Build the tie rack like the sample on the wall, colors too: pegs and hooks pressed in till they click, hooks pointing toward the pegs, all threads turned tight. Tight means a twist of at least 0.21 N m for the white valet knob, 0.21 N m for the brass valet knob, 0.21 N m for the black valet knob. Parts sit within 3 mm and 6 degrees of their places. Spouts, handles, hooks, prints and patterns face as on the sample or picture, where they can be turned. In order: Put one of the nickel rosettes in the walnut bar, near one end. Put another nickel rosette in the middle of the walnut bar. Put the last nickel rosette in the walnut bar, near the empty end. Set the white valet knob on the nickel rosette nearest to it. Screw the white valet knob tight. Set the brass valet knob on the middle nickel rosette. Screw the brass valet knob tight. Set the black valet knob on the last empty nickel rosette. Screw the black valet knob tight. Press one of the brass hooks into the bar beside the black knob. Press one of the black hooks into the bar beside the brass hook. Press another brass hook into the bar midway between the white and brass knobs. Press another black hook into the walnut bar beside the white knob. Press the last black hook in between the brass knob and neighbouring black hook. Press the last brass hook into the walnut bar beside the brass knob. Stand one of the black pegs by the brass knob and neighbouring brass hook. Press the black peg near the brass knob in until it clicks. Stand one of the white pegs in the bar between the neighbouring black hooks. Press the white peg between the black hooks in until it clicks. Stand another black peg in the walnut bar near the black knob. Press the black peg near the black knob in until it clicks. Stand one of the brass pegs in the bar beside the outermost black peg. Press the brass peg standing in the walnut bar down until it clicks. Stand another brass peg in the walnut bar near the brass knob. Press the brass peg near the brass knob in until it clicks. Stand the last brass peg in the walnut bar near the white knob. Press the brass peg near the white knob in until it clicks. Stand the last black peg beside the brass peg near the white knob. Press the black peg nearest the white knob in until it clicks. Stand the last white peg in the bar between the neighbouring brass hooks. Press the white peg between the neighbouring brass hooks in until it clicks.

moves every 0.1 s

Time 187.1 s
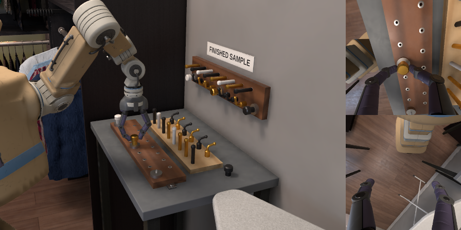C521 R408580382500600500559500581126t500426646i500574647e351516375 L467626526500600500598500521021t500519645i500481646e449528480

L499497500500554499500e498499499
L498497500500555499500
L498497500500555500500
L499497500500555500500e499499500
L499497500500555499500
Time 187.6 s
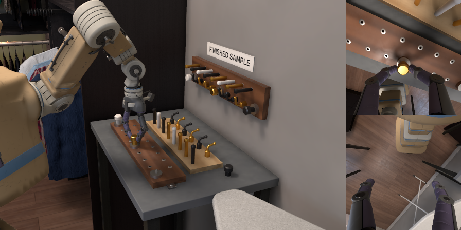C521 R408580382500600500559500581126t500426646i500574647e351517375 L467626526500600500568500427021t500519645i500481646e449528480

L499497500500555499500
L499497500500555500500e500499500
L499497500500556500500
L499497500500556500500
L499497500500555500500e499500500
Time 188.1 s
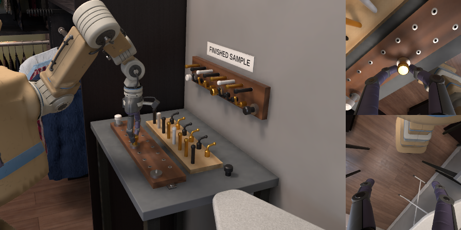C521 R408580382500600500559500581126t500426646i500574647e351516375 L467627526500600501471500404021t500519645i500481646e450528480

L499497500499555500500
L499497500499551500500
L499497500500532500500
hold
hold
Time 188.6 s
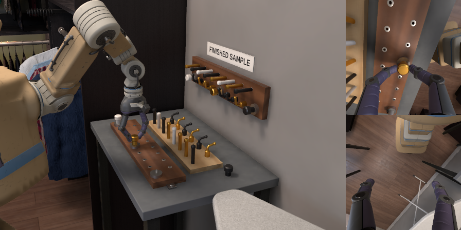C521 R408580382500600500559500581126t500426646i500574647e351516375 L467627526500600500423500437021t500519646i500481646e450528480

hold
Lt500489496i500516494
L499497500500497499500t500499500i500501500
L499497500500493499500t500502500i500498500
L499498500500488500500t500504500i500496500
L499498500500472500500t500505500i500494500e499499501
L498498499500455500500t500505500
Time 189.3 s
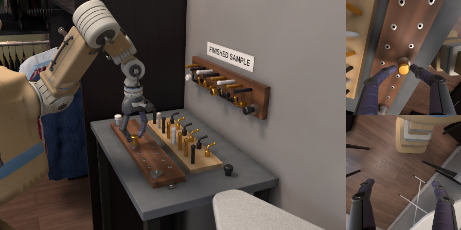C521 R408580382500600500559500581126t500426646i500574647e351516375 L467626526500600500440501420030t500524646i500477646e449528480

L498499499500449500500t500503500
L498499500500447500500e500500501
L499498500500447500500
L498498500500446500500
L498499500500446500500
